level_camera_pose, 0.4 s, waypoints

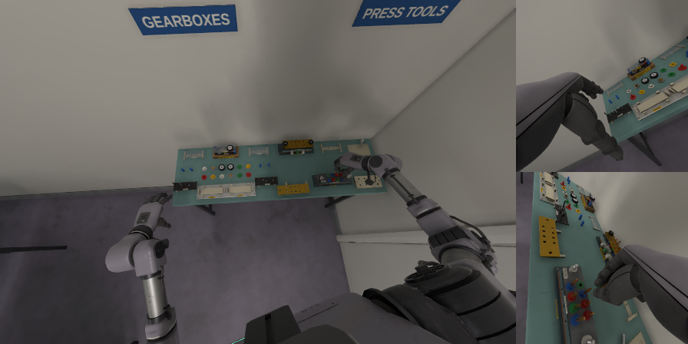R 405 811 328, -3 100 3, -80 -4 61, 3, tips 15 37 125, 21 54 125, 5 56 127, -12 43 56, -28 40 51. L -354 701 107, 1 97 23, 10 23 -97, 96, tips 15 12 123, 26 -105 124, 5 -106 125, -16 -106 122, -40 -102 103. Base. Camera 933, 0 93 36, 100 0 0
R601703332497600503420496561003t500500500i500500500m500500500r500500500l500500500 L411675277501597523510523403096t500500500i500500500m500500500r500500500l500500500 B500500500

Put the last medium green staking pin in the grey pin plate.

R594711330496600502411496545001t500513496i500497499m500492497r500499501l500499501 L412675277
